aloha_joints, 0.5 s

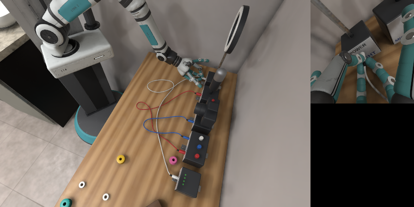R joints -62 52 103 32 -44 166, 484 594 51, 72 57 -39, -30 -24 -92, 7, tips 0 -6 144, 100 -32 139, 10 10 146, -10 10 146, -100 -32 138. Torso joints 661. Camera 868 65 719, -46 27 -85, 51 86 -1
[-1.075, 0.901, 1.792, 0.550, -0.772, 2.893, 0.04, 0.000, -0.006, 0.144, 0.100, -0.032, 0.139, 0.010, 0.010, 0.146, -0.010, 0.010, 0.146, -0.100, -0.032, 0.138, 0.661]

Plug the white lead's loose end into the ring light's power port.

[-1.075, 0.900, 1.800, 0.543, -0.795, 2.903, 0.15, 0.000, -0.021, 0.147, 0.110, -0.036, 0.132, 0.012, 0.017, 0.147, -0.012, 0.017, 0.147, -0.112, -0.036, 0.130, 0.661]
